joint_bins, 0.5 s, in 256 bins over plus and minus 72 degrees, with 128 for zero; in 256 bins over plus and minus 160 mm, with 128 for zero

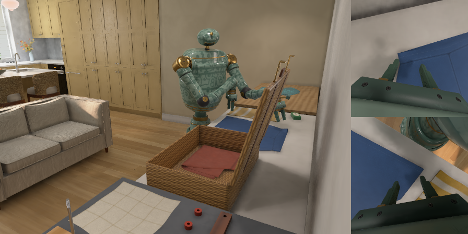R joints 40 -11 -76 103 141 162 129, 243 110 866, 0 0 -100, -94 35 0, 55. L joints 43 2 -9 75 37 -104 40, 637 208 864, 42 -1 -91, -1 -100 0, 54. Torso joints 334. Base. Camera 1652 -1262 1405, -81 50 -30, 52 85 -1

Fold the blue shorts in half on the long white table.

130 128 127 129 130 129 129 127 128 124 133 131 125 124 126 126 117 128 128 128
